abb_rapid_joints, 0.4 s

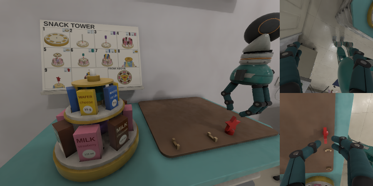R joints 113 132 -122 129 -91 73 39, 228 -492 113, -2 0 -100, -92 38 2, 26, tips 0 -22 146, 12 21 146, -12 21 146. L joints 93 103 -52 126 -60 101 -38, 312 325 322, 0 0 -100, 0 -100 0, 126, tips 0 75 145, 12 -74 147, -12 -74 147. Torso joints 470. Base. Head -35 18. Camera 184 -53 264, 78 -54 -31, -57 -82 0
T_ROB_R: MoveAbsJ [113.3,132.0,-121.9,128.6,-90.6,72.9,38.6], vmax, fine, tool0;
T_ROB_R: g_MoveTo 26.0;
T_ROB_R: Set_thumb [0.0,-22.3,145.8];
T_ROB_R: Set_index [11.5,20.6,146.2];
T_ROB_R: Set_middle [-11.5,21.0,146.4];
T_ROB_L: MoveAbsJ [93.0,102.6,-51.8,126.2,-60.4,101.2,-38.4], vmax, fine, tool0;
T_ROB_L: g_MoveTo 126.1;
T_ROB_L: Set_thumb [0.0,75.1,145.4];
T_ROB_L: Set_index [11.5,-74.1,146.5];
T_ROB_L: Set_middle [-11.5,-74.1,146.5];
Set_torso [469.6];
Set_base [0.0,0.0,0.0];
Set_head [-34.8,18.0];

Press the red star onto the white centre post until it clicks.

T_ROB_R: MoveAbsJ [112.0,131.6,-121.8,128.7,-91.0,71.3,38.9], vmax, fine, tool0;
T_ROB_R: g_MoveTo 25.8;
T_ROB_R: Set_thumb [0.0,-22.3,145.9];
T_ROB_R: Set_index [11.5,20.7,146.1];
T_ROB_R: Set_middle [-11.5,20.9,146.5];
T_ROB_L: MoveAbsJ [93.2,102.7,-51.7,126.2,-60.2,101.3,-38.3], vmax, fine, tool0;
Set_base [-0.1,0.0,0.0];
Set_head [-34.7,18.0];
